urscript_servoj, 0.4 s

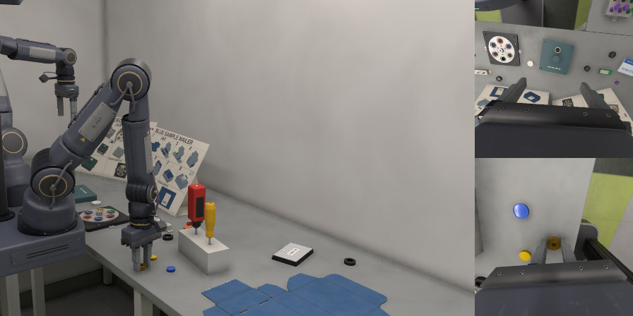R joints 22 28 -16 138 -69 9 -68, 252 -330 16, 0 0 -100, -98 -18 0, 27. L joints 8 -2 -7 94 -20 83 -13, 350 385 343, 0 0 -100, 0 100 0, 110. Torso joints 587. Base. Camera -410 -1443 651, 66 72 -24, 74 -67 4
servoj([0.3765, 0.4962, -0.2814, 2.4020, -1.1981, 0.1595, -1.1837]) # right
rq_move(192) # right
servoj([0.1343, -0.0367, -0.1218, 1.6485, -0.3449, 1.4461, -0.2272]) # left
rq_move(0) # left
set_torso([0.587])
set_base([0.000, 0.000, 0.0000])

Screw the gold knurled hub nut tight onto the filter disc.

servoj([0.4034, 0.3666, -0.1080, 2.4488, -1.0634, 0.3054, -1.3266]) # right
rq_move(204) # right
set_base([0.000, 0.000, 0.0005])
